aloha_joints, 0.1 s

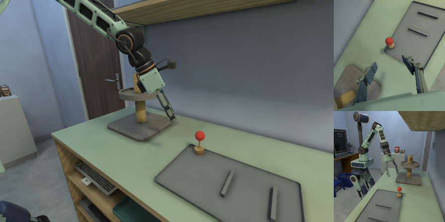R joints 0 33 -44 105 48 29 -26, 530 -341 1023, 37 -27 -89, -71 -70 -8, 87. Torso joints 394. Base. Camera 96 -641 1232, 75 56 -35, 59 -80 -1
[0.005, 0.582, -0.766, 1.828, 0.841, 0.510, -0.452, 0.63, 0.394, 0.000, 0.000, 0.000]

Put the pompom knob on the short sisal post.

[0.171, 0.631, -0.604, 1.791, 0.935, 0.388, -0.733, 0.63, 0.394, 0.000, 0.000, 0.000]
